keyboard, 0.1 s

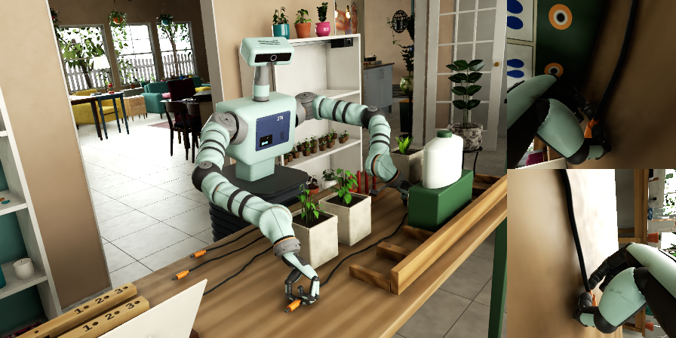R 53 562 773, -29 84 -46, 84 0 -54, 2, tips 14 25 90, 16 44 91, 5 37 62. L 500 563 1249, 35 86 37, -73 0 69, 4, tips 14 -24 90, 16 -44 91, 5 -37 63. Base. Camera 564, -3 29 96, 100 9 0

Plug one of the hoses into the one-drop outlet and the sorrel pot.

R> x2 L> x4 thumb 0 -4 -1 index 1 3 -2 middle 0 0 -2
